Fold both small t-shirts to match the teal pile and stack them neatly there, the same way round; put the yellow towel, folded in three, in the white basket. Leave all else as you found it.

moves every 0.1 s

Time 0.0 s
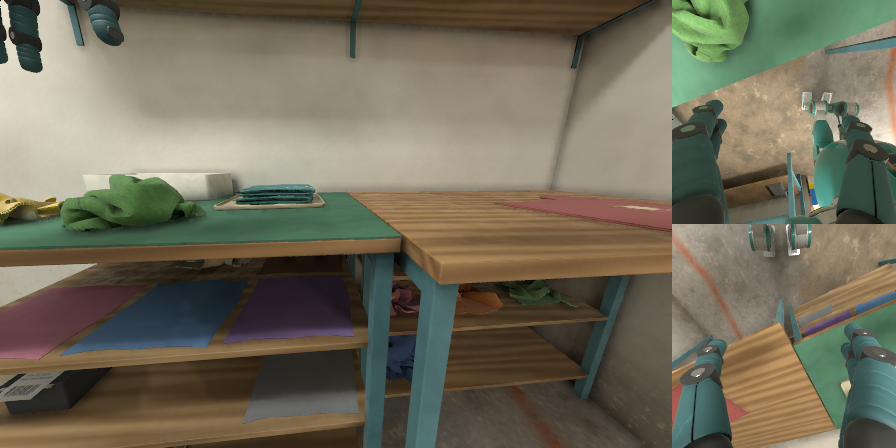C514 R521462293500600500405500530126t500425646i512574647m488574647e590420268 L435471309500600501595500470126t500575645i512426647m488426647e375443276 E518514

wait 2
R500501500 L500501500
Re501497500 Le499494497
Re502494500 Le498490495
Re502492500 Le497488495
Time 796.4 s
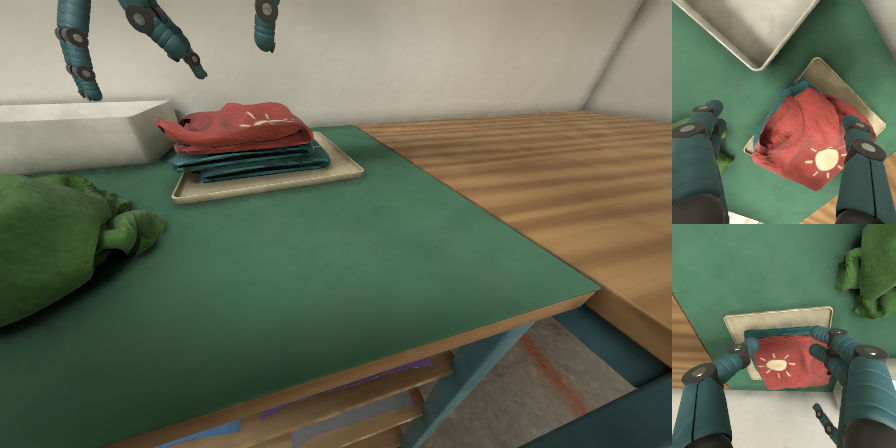C536 R476493312500598517404505473056t500463645i512536647m488536647e549449296 L433503346500599513555489582126t500576646i512426646m488426646e383454283 E506536

R519495494497500502500e523498502 L498502493497484500500
R519496494497499502500 L498502493497484500500
R519496494498499502500 L499500494497483500500
R519498494498500501500 L499502494497483499500
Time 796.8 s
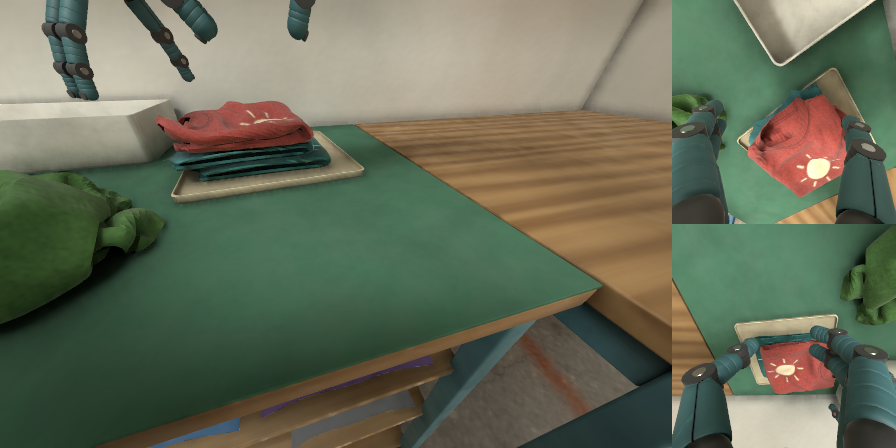C536 R485491309497599514404501472056t500463645i512536647m488536647e558448297 L432503343498600508533493594126t500576646i512426646m488426646e383454283 E506536

R518497495 L499503496497484499500
R518497495498500500500 L498504496498484499500
R518497495498500500500 L498506496498484499500
R518497495498500499500e518494497 L499507495498484499500
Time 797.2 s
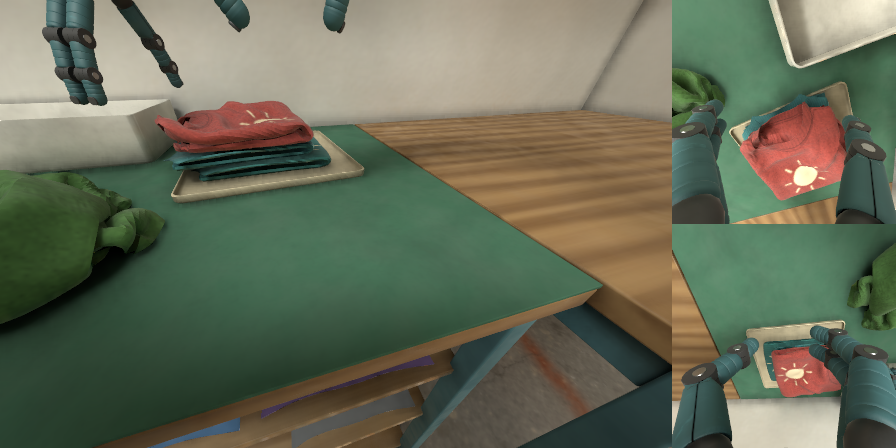C536 R492490307496599512404500472056t500463645i512536647m488536647e566449296 L432505341498600505510496599126t500576646i512426646m488426646e383455283 E506536

R518497495e517488496 L499508496498483499500
R518497496499500499500e519487495 L499509496498483499500
R518499496498500500500 L499511496498484499500
R516498497498500500500 L499509498498485499500
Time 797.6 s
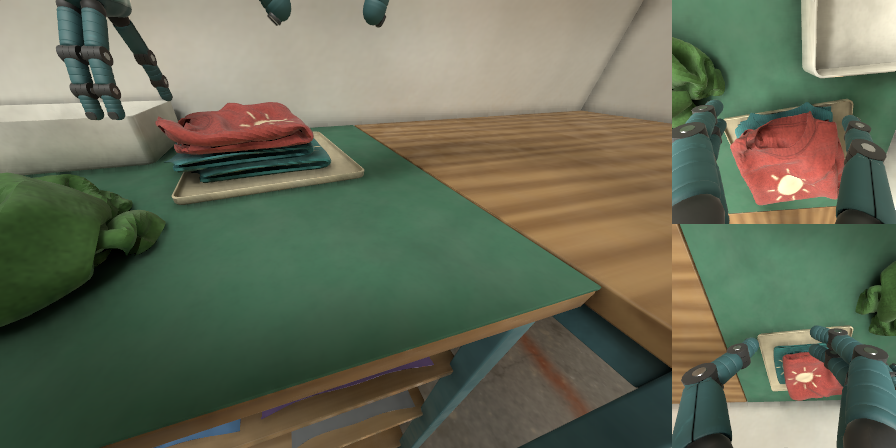C536 R500489305497599510404500472056t500463645i512536647m488536647e574445294 L431510339499600501485498599126t500576646i512426646m488426646e382456283 E506536

R514500497 L499509498498487499500
R511499499499500499500 L500507499499490499500
R508499499 L500505499500492499500
R504500499 L500503499500495500500
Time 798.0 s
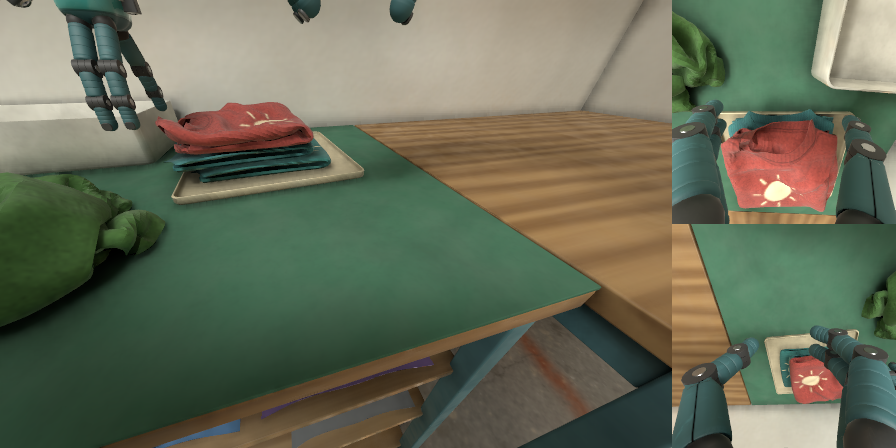C536 R504489304498600509404500472056t500463645i512536647m488536647e578445294 L431512339500600500471500596126t500576646i512426646m488426646e382457282 E506536

hold
R500500500
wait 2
L500501500
L500504499
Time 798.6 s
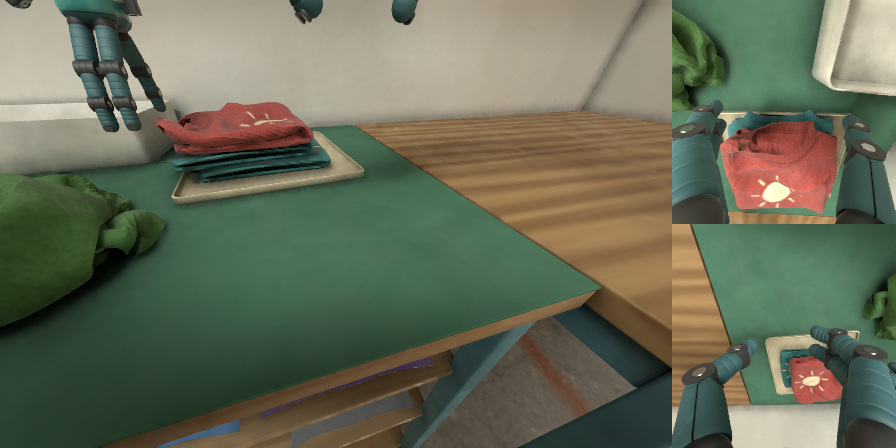C536 R504489304498600509404500472056t500463645i512536647m488536647e579445293 L431513339500600500470500596126t500576646i512426646m488426646e382458282 E506536

L500507499
L500509499
L501511498
L501514498
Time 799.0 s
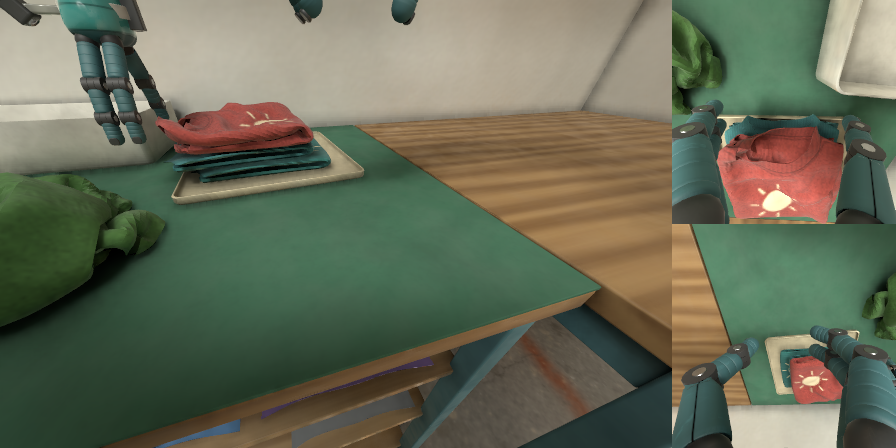C536 R504489304498600509404500472056t500463645i512536647m488536647e579445293 L431517338500600500470500596126t500576646i512426646m488426646e382459282 E506536

L501515498
L501515499
L501514500
L502514500e501502501
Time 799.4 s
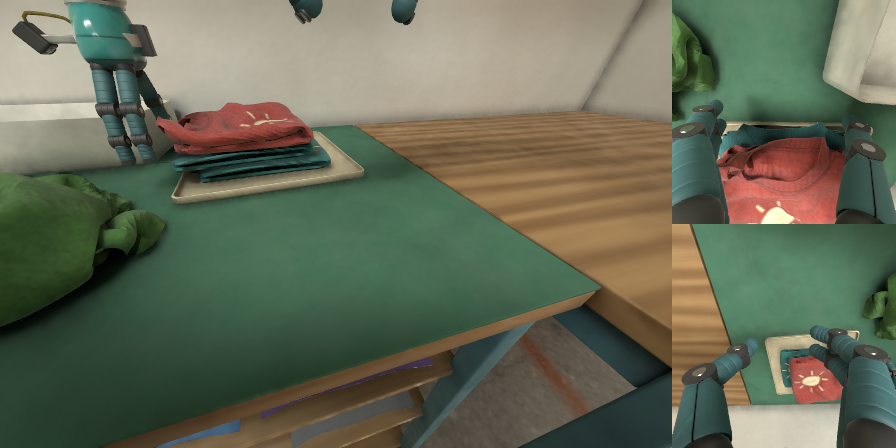C536 R504489304498600509404500472056t500463645i512536647m488536647e579445293 L432523338500600500471500596126t500576646i512426646m488426646e382461282 E506536

L503513500
L504511501
L504509501
L503506501
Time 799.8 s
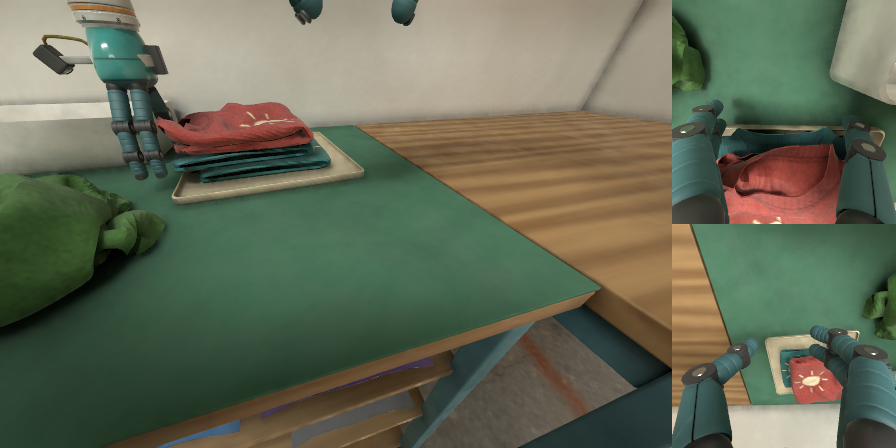C536 R504489304498600509404500472056t500463645i512536647m488536647e579445293 L433528338500600500471500596126t500576646i512426646m488426646e383463283 E506536

L502504501
Lt500499500
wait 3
L501500500m500501501
L502500501
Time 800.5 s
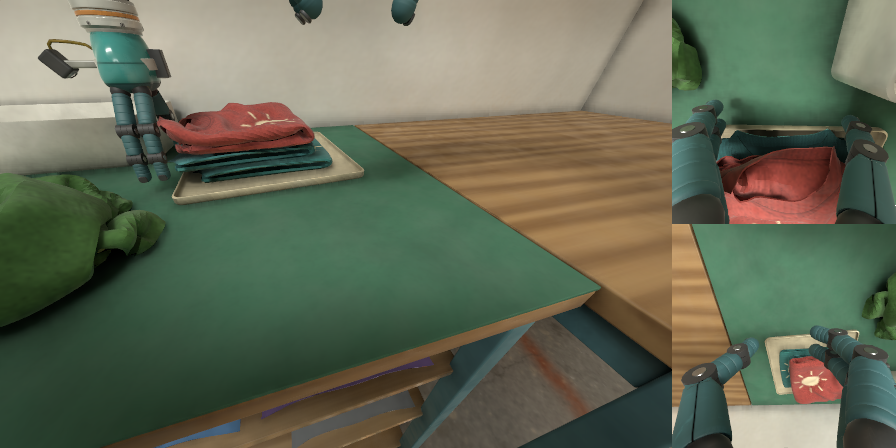C536 R504489304498600509404500472056t500463645i512536647m488536647e579445293 L434528338500600500470500596126t500575645i512426646m488425646e383464283 E506536

L503500501m500502501
L504500501
L505500502
L506500502
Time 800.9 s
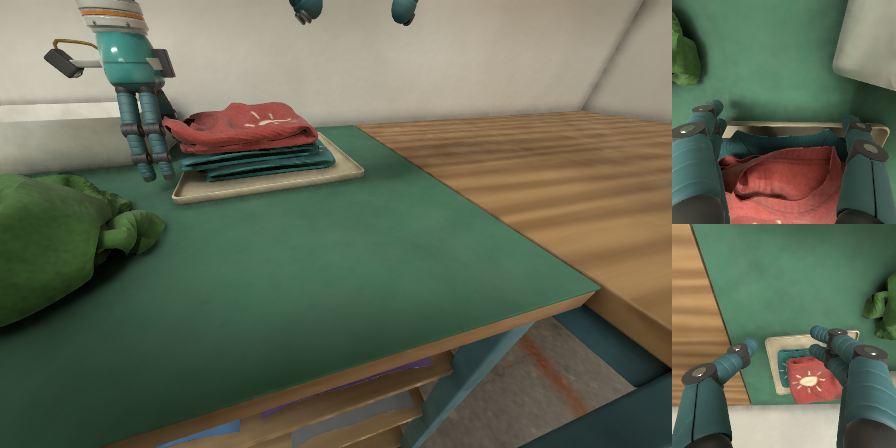C536 R504489304498600509404500472056t500463645i512536647m488536647e579445293 L435528339500600500471500596126t500575645i512426646m488426647e384464285 E506536

L506501502
L505501502
L505500503m500502500
L506500503
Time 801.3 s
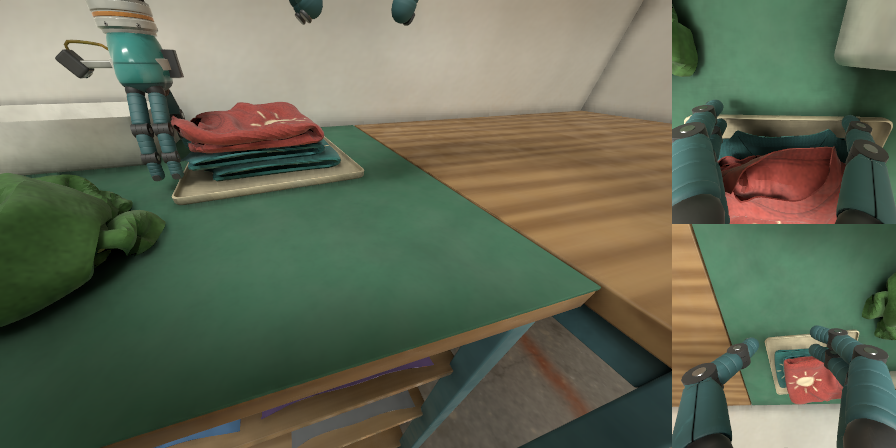C536 R504489304498600509404500472056t500463645i512536647m488536647e579445293 L438528340500600500470500596126t500575645i512426646m488426647e386465286 E506536

L506500502
L506500502
L506500502m500500499
L506500502t500499500m500499500
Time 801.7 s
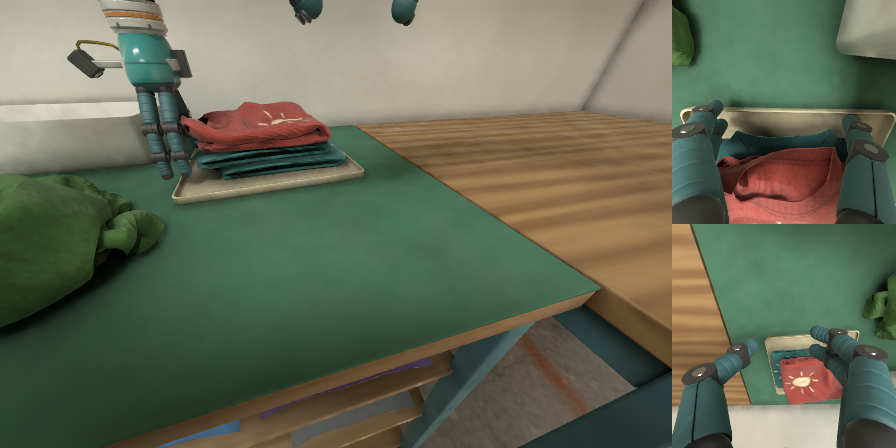C536 R504489304498600509404500472056t500463645i512536647m488536647e579445293 L440528340500600500470500596126t500575645i512426646m488427646e387465288 E506536

L506501502
L506501502
L505500502
L504500502
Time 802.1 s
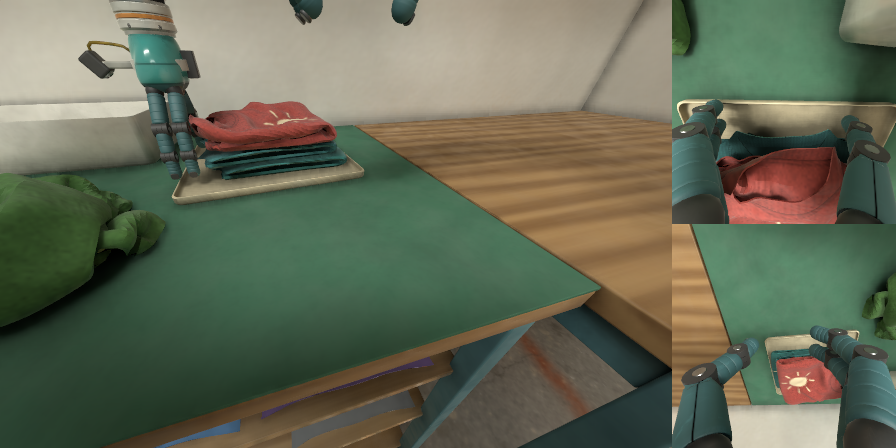C536 R504489304498600509404500472056t500463645i512536647m488536647e579445293 L443529341500600500470500596126t500575645i512426646m488425646e389466289 E506536

L503500502
L502500501t500501500
hold
L501500500
Lm500501501
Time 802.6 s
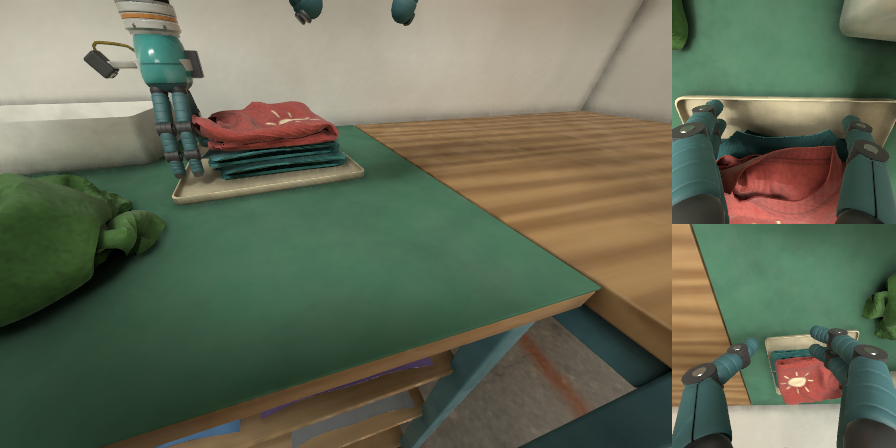C536 R504489304498600509404500472056t500463645i512536647m488536647e579445293 L444529342500600500471500596126t500576645i512426646m488426646e390466290 E506536

hold
Lt500499500
L497499499m500502500
L492498497
L488495496m500501500
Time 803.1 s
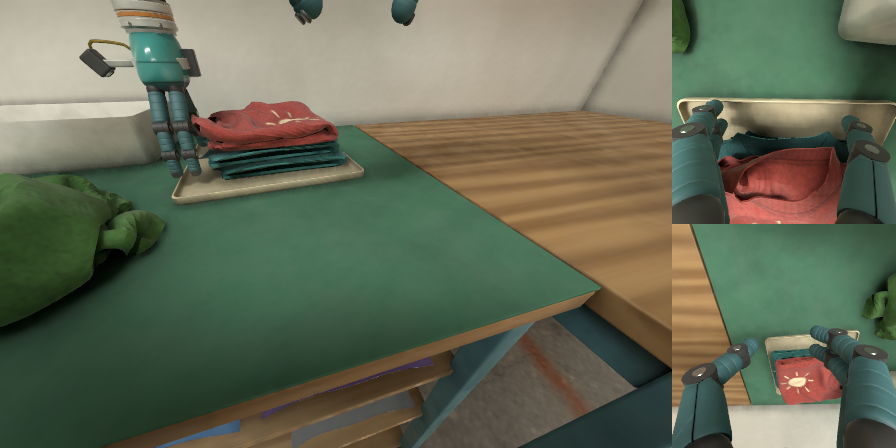C536 R504489304498600508404500472056t500463645i512536647m488536647e579445293 L442528341500600500471500596126t500575645i512426646m488427647e389466289 E506536

L486492495m500499500
L487483495
L490474495m500499500
L491468496
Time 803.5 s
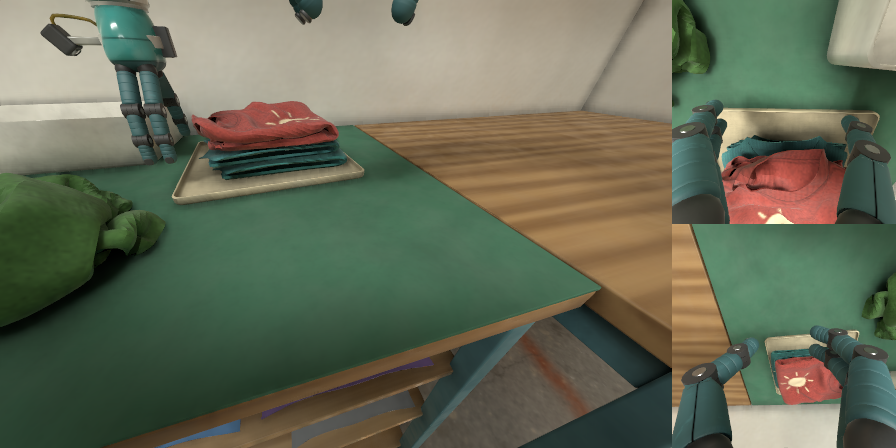C536 R504489304498600509404500472056t500463645i512536647m488536647e579445293 L437521339500600500471500596126t500575645i512426646m488426647e385462285 E506536

L491467496
L490469494
L488472491
L486475488
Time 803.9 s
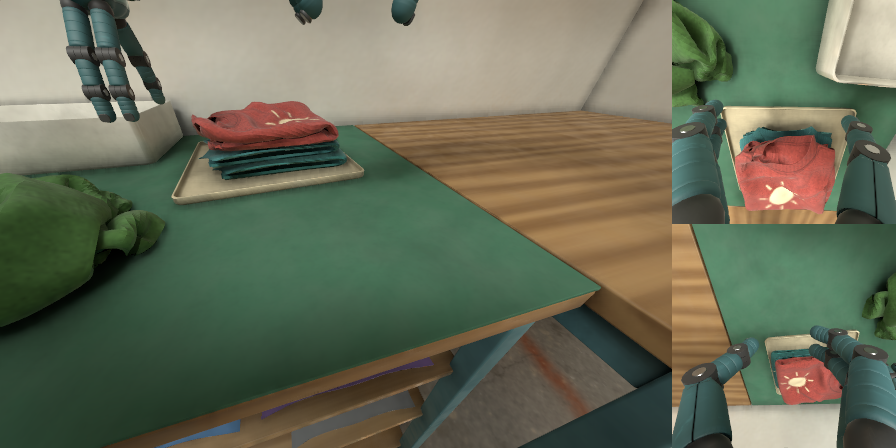C536 R504489304498600508404500472056t500463645i512536647m488536647e579445293 L432508336500600500471500596126t500575645i512426646m488426647e381455282 E506536

L485475485
L484476482
L483477480
L483480478
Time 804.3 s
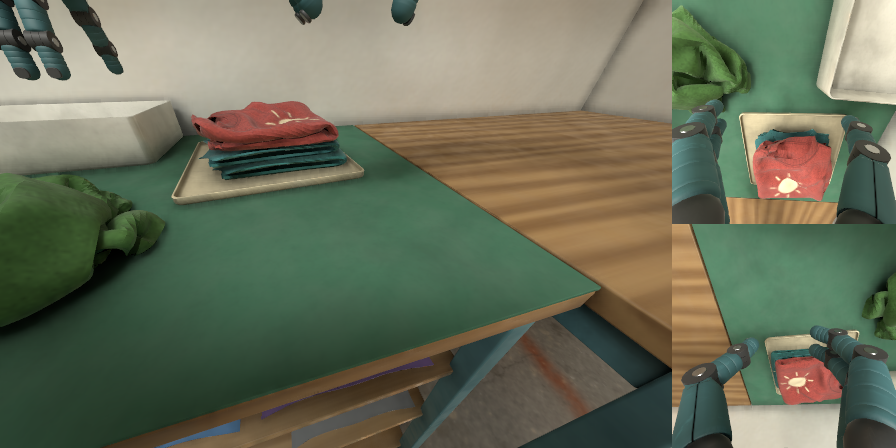C536 R504489304498600508404500472056t500463645i512536647m488536647e579445293 L426498329500600500471500596126t500575645i512426646m488426647e376449274 E506536

L482482477
L483484477
L483486477
L484489477499500500500
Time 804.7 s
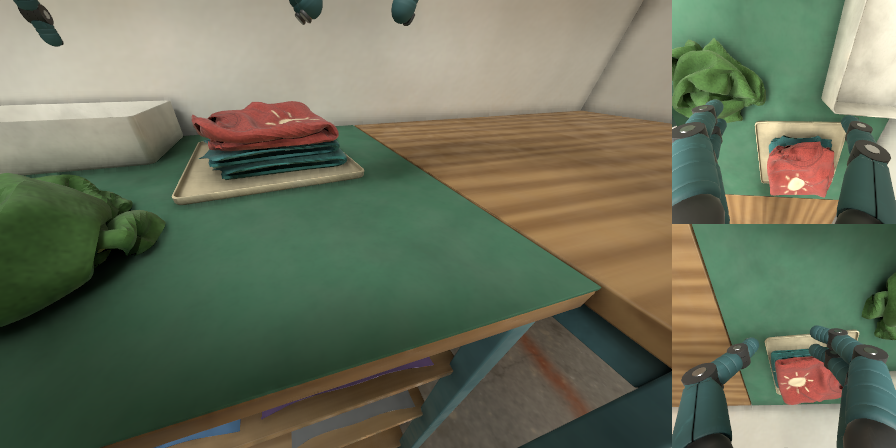C536 R504489304498600508404500472056t500463645i512536647m488536647e579445293 L418491319500600500470500596126t500575645i512426646m488426647e370443262 E506536

L484491477499500501500
L484491476499500502500
L485492474499500502500
L485493473499500502500
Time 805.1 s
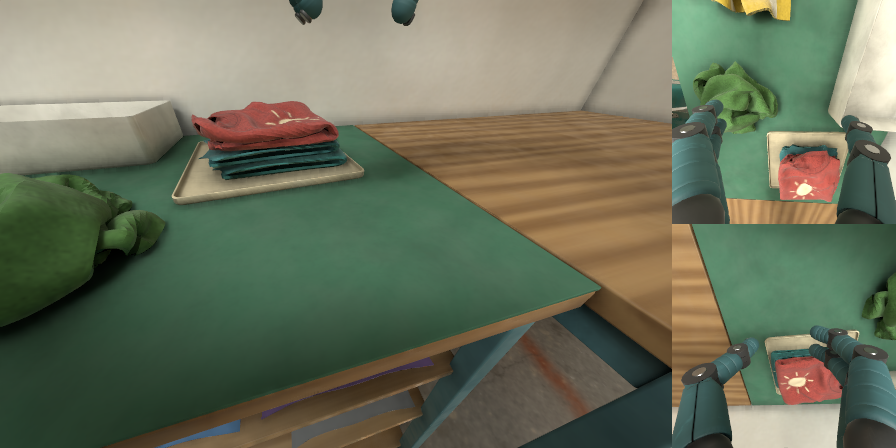C536 R504489304498600508404500472056t500463645i512536647m488536647e579445293 L411487309497600499471500596126t500575645i512426646m488426647e367437250 E506536

L485493473499500502500
L485494472499500503500e498488467
L485495471e500489466
L487496472499500502500
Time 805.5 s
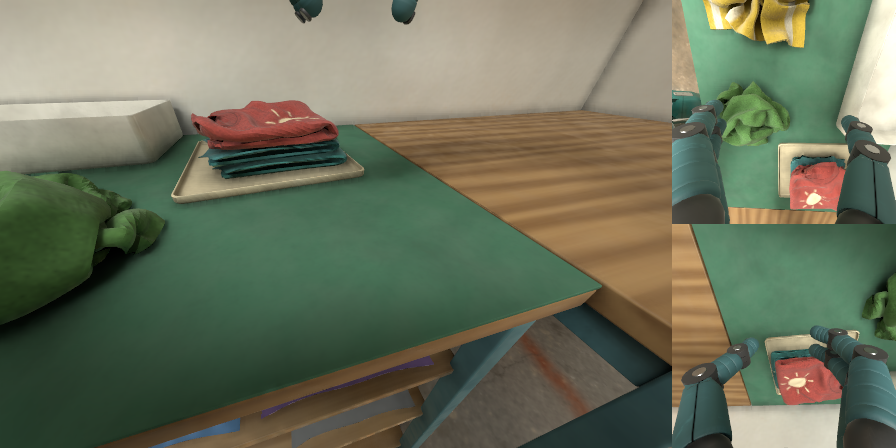C536 R504489304498600508404500472056t500463645i512536647m488536647e579445294 L405484297494600498471500596126t500575645i512426646m488426647e367431235 E506536

L488497475
L491499481499500501500
L494500486499500501500
L497500492
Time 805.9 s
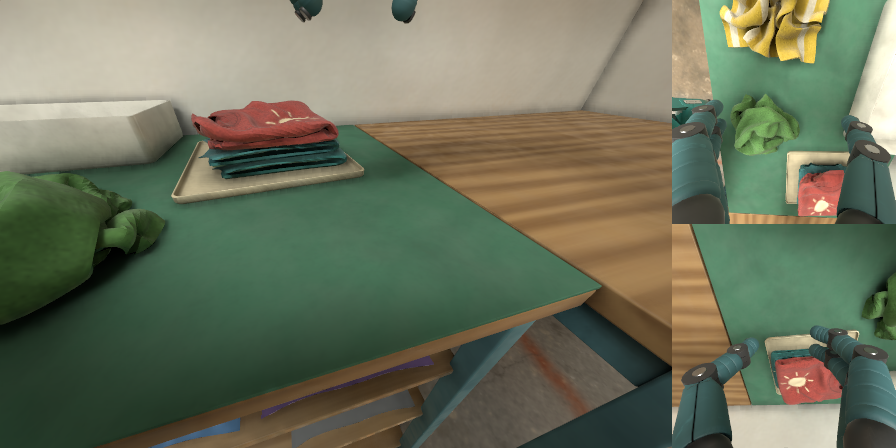C536 R504488304498600509404500472056t500463645i512536647m488536647e579445294 L401483288492600498471500596126t500575645i512426646m488426647e368427225 E506536

L498500497
hold
hold
hold
E512498
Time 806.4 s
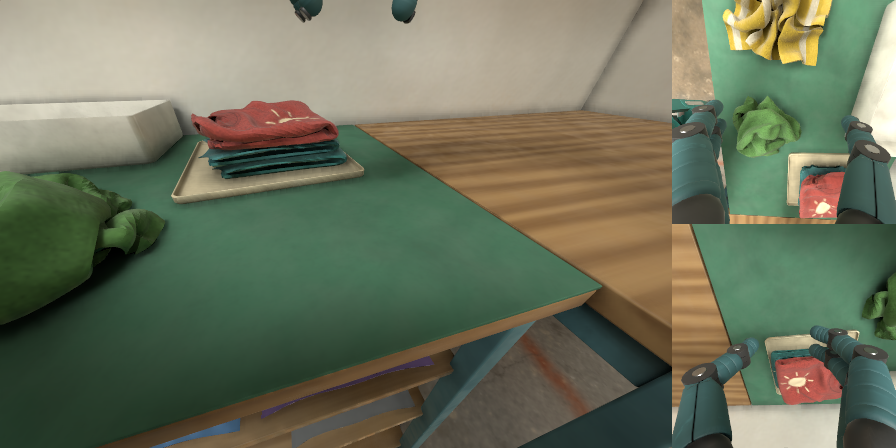C536 R504488304498600509404500472056t500463645i512536647m488536647e579445294 L400483287492600497471500596126t500575645i512426646m488426647e368427223 E506536

E539495
E573492
E601489
E614488
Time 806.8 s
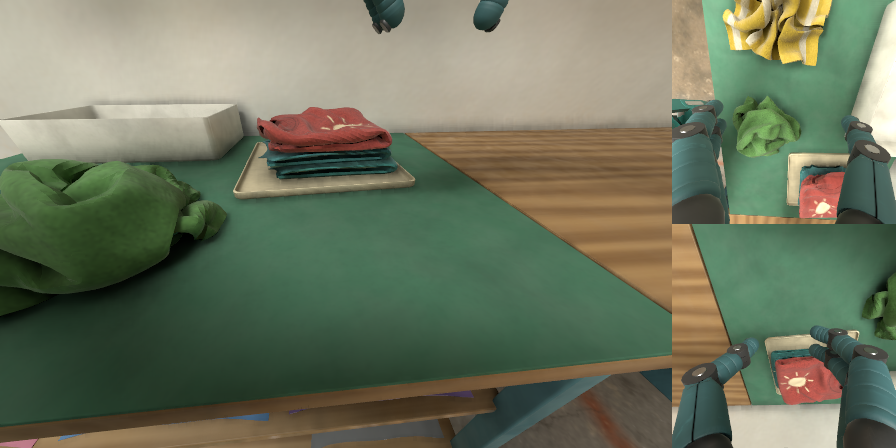C534 R523489301500600509400500496056t500463645i512536647m488536647e592446273 L418484309491600499494500600126t500575645i512426646m488426647e371428255 E520534

E607489
E580492
hold
hold
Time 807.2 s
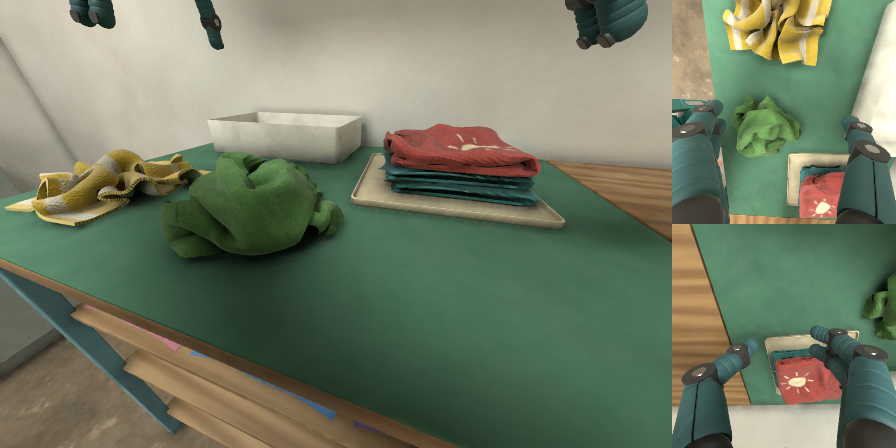C532 R549490286503600508406500534056t500463645i512536647m488536647e603447234 L455485334492600503532500595126t500575645i512426646m488426647e391429301 E542532

hold
hold
hold
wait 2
B498498502
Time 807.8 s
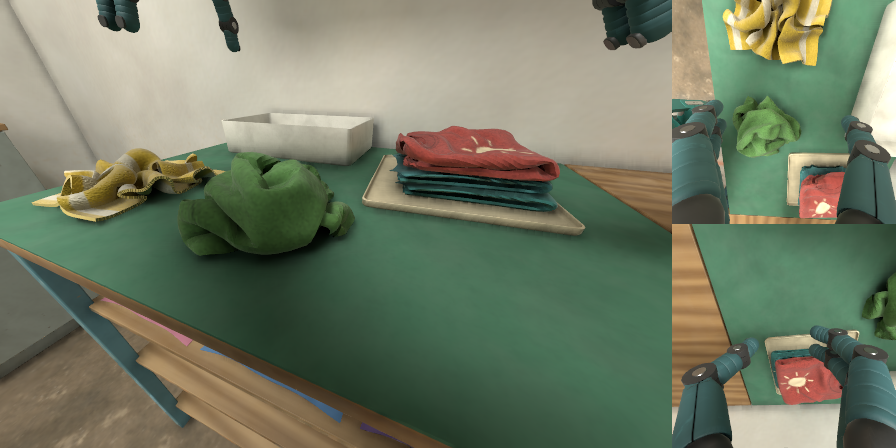C532 R551490285503600508407500536056t500463645i512536647m488536647e603447232 L457485335492600503535500594126t500575645i512426646m488426647e393429304 E543532

B490492510
B479483521
B470476530
B466472535
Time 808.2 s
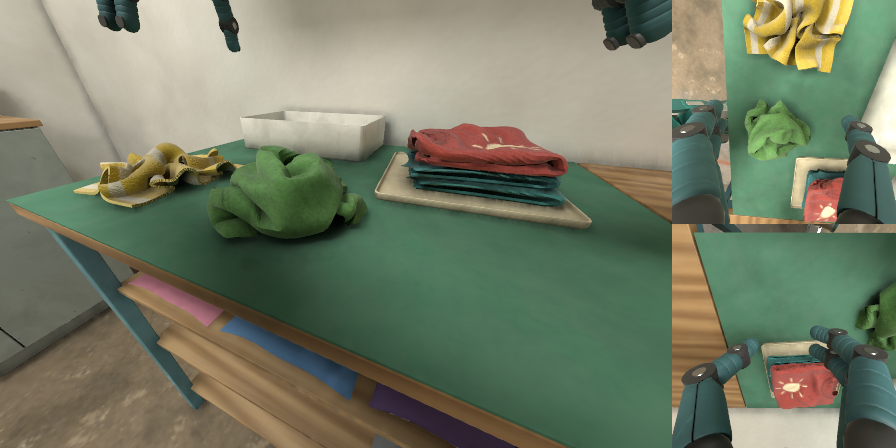C532 R551490285503600508407500536056t500463645i512536647m488536647e603447232 L457485335492600502534501594126t500575645i512426646m488426647e393429304 E543532

B467473534
B473478527
B483486517
hold
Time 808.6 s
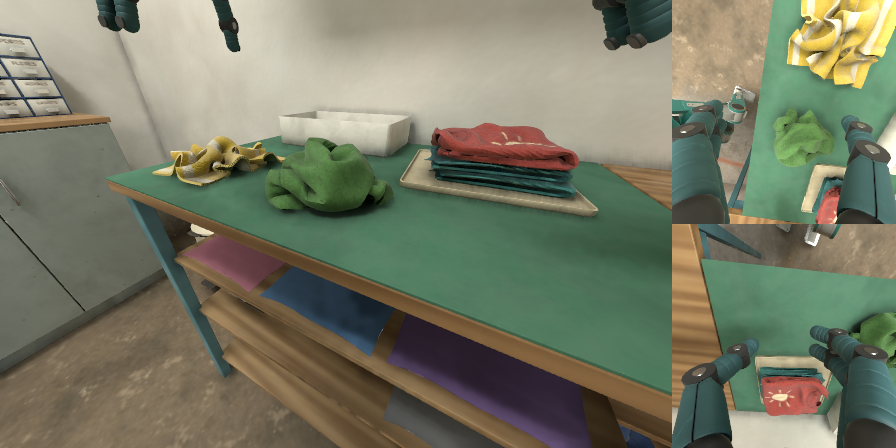C532 R551490285504600508407500536056t500463645i512536647m488536647e603447233 L457485335492600503535500594126t500575645i512426646m488426647e393429305 E543532

R501501503
hold
hold
hold
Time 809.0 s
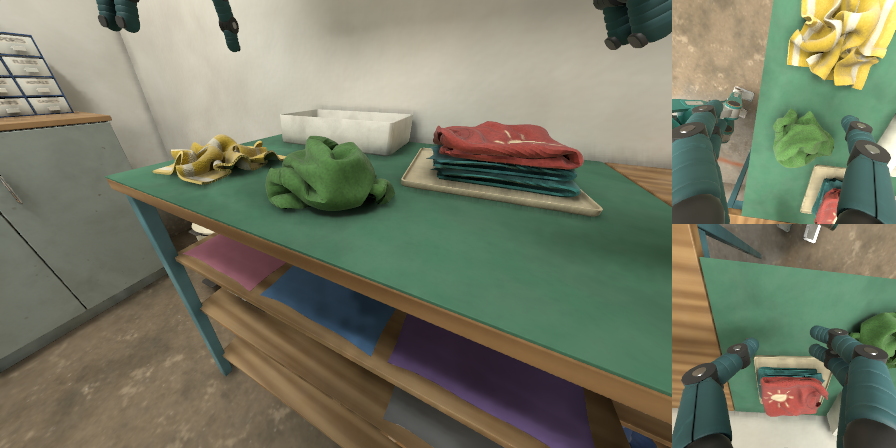C532 R551490285503600508407500536056t500463645i512536647m488536647e603447232 L457485335492600503534500594126t500575645i512426646m488426647e393429304 E543532

hold
hold
hold
hold
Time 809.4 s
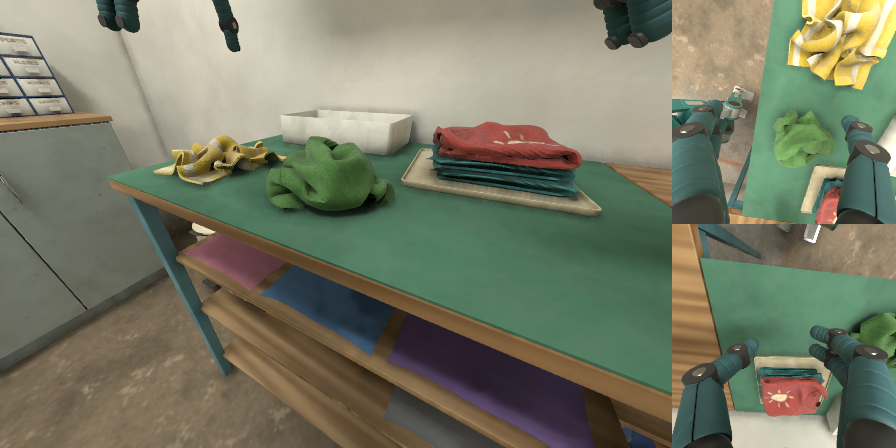C532 R551490285503600508407500536056t500463645i512536647m488536647e603447232 L457485335492600503534500594126t500575645i512426646m488426647e393429304 E543532

hold
R500501500 L500501500
Re500499499 Le500497501
R500502500e499496498 L500501500e500493502
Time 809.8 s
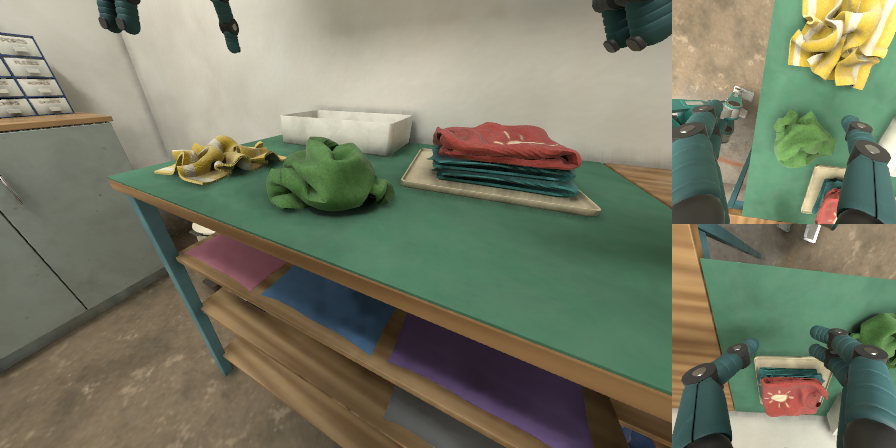C532 R551491285504600508407500536056t500463645i512536647m488536647e603447232 L457486335492600503534500594126t500575645i512426646m488426647e393429304 E543532

Re498492496 L500501500e500489503
Re498491495 Le500487504
R500502500e497489493 Le500485505
Re495487492 Le500484506
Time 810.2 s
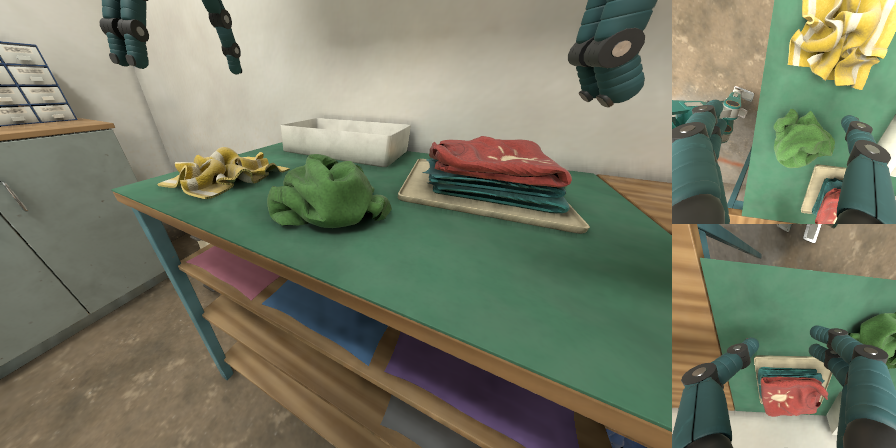C532 R550498284504600508407500536056t500463645i512536647m488536647e602451229 L457493334492600503535500594126t500575645i512426646m488426647e392431305 E543532

Re494485491 Le500484507
Re492485490 Le500486507
R500501500e491486490 Le500488507
R500500500e491487490 L500500500e500490506
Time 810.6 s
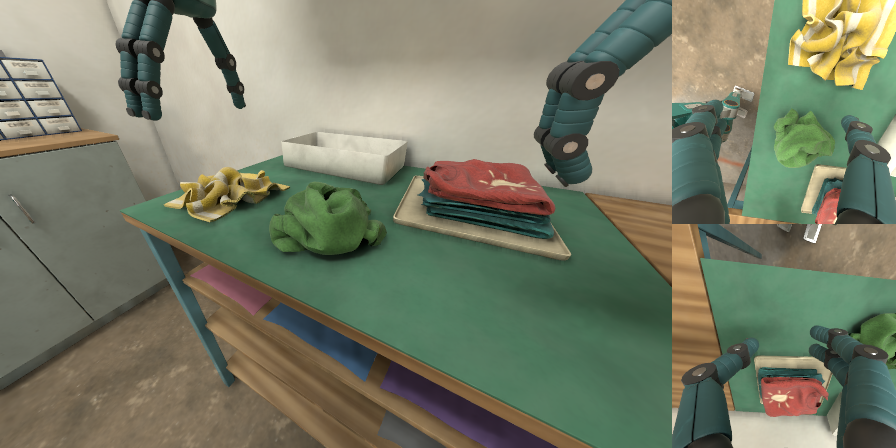C532 R549510284504600508407501536056t500463645i512536647m488536647e597456224 L456505333492600503535500594126t500575645i512426646m488426647e391437306 E543532

Re491489491 Le500493504
R500500500e492491493 L500500500e500495503
R500499500e495493495 L500499500
hold
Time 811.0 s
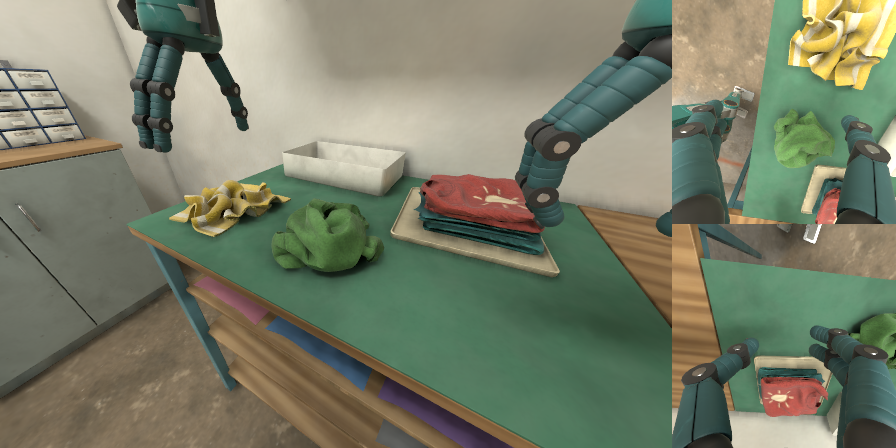C532 R549517284504600508407500536056t500463645i512536647m488536647e594459221 L456512333492600503534500594126t500575645i512426646m488426647e390442308 E543532

hold
hold
hold
hold
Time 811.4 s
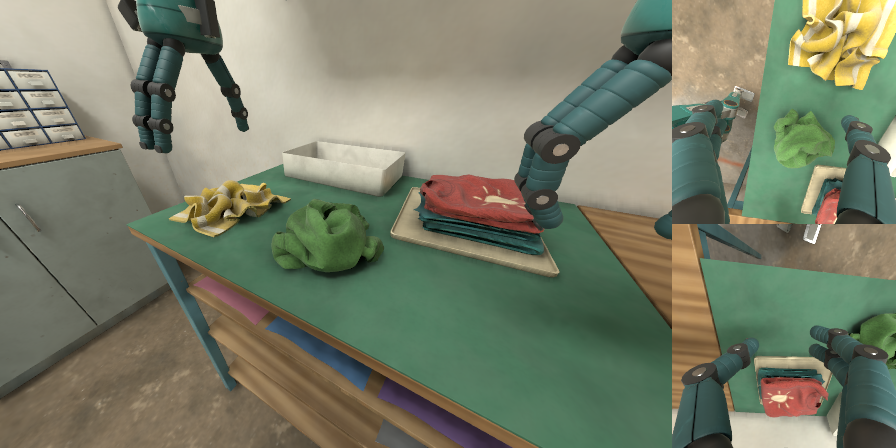C532 R549517284503600508407500536056t500463645i512536647m488536647e594459221 L456512333492600503534500594126t500575645i512426646m488426647e390442308 E543532

L500500500500502500500t500496500i500504500m500504500
L502502500500505500500t500488500i500512500m500512500
L503504500500509499500t500488500i500512500
L503506500499512499500t500489500i500511500m500510500
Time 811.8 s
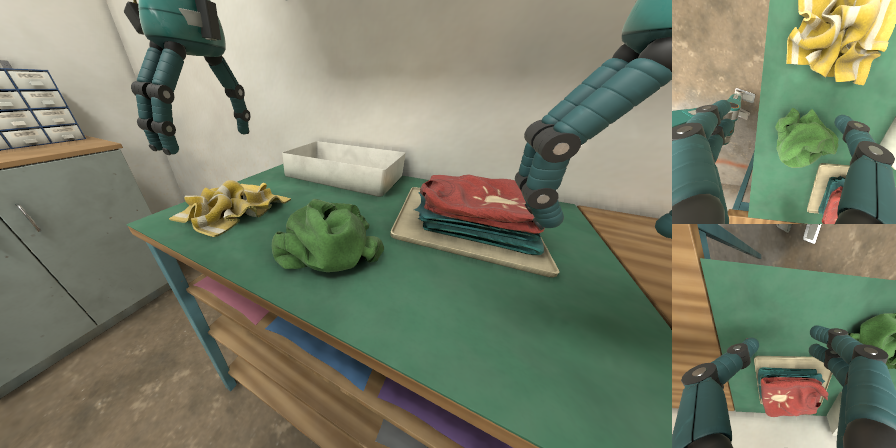C532 R549517284503600508407500536056t500463645i512536647m488536647e594459221 L457513333492600503541500591112t500565646i512436647m488436647e391442308 E543532

L503507501499514500500t500493500i500511500m500510500
L505508501499516500500t500495500i500511500m500511500
L506508501499517499500t500495500i500511500m500510500
L506509501499517499500t500494500i500511500m500510500
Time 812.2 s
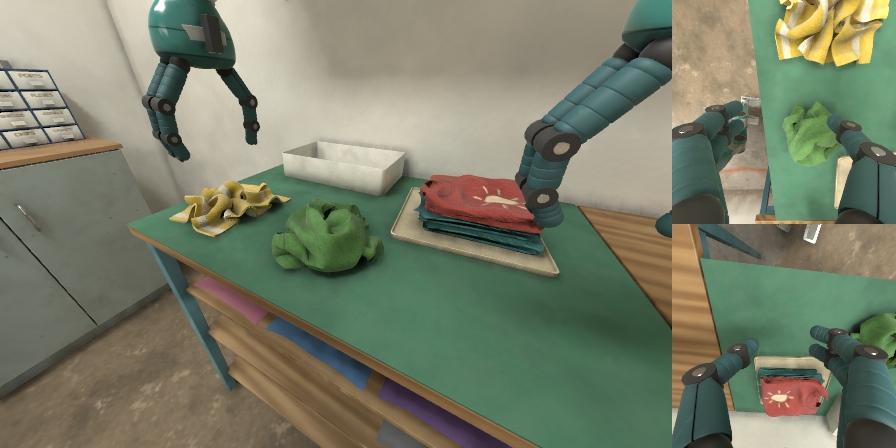C532 R549517284503600508407500536056t500463645i512536647m488536647e594459221 L459516333494600503561502579092t500557646i512449647m488448647e392443310 E543532

L505509500500517499500t500493500i500511500m500511500
L505509500500517499500t500492500i500512500m500511500
L505508500499517500500t500492500i500512500m500511500
L505508501499517500500t500491500i500505500m500510500
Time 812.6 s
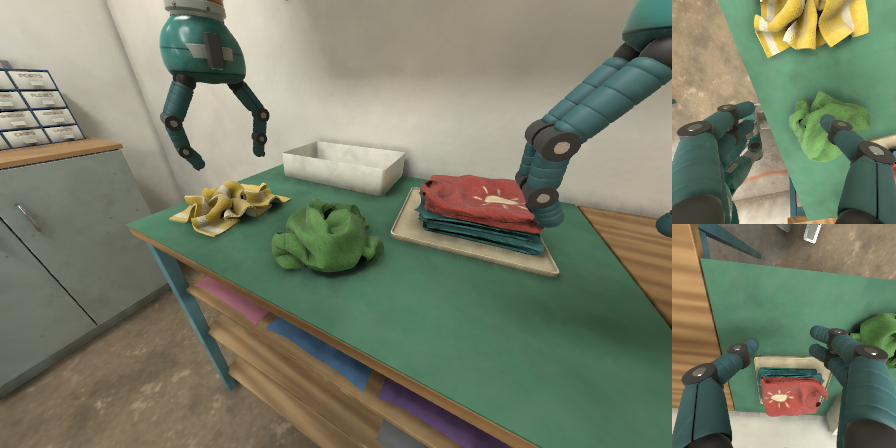C532 R549517284504600508407500536056t500463645i512536647m488536647e594459221 L461520334495600503579502561071t500548646i512462647m488460647e393445312 E543532

L505509501499517499500t500491500i500505500m500505500
L505509501499517499500t500492500m500504500
L505509501499517499500t500499500i500501500
L506508501499517499500t500494499i500507499m500508499
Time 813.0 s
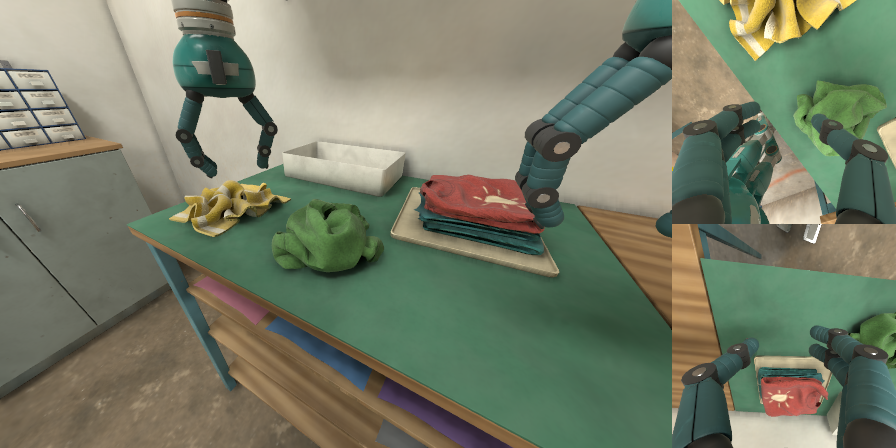C532 R549517284504600508407500536056t500463645i512536647m488536647e594459221 L463524334497600503592502539057t500540646i512466647m488466647e395447313 E543532

L505508501499517500500t500497500i500501500m500501500
L505509500499517500500t500495500
L505509500499517499500t500497500m500498500
L505508501499517499500e503500503
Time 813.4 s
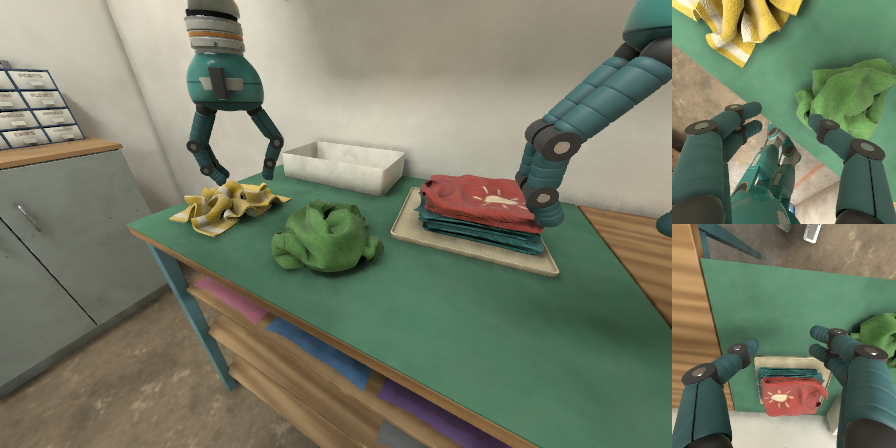C532 R549517284504600508407500536056t500463645i512536647m488536647e594459221 L465528334498600502599502515051t500535646i512468647m488467647e397449315 E543532

L506508501500517499500
L506508501500517499500
L505510500499517500500
L505509501499517500500
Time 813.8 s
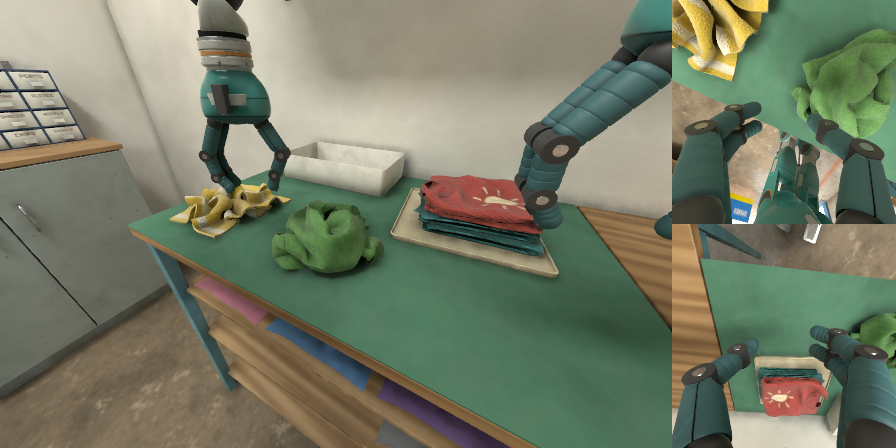C532 R549517284503600508407500536056t500463645i512536647m488536647e594459221 L468532334499600502599501489050t500535645i512467647m488467647e399450317 E543532

L505508501499515499500
L504506501499512499500
L503504500499509500500
L502503500500507500500
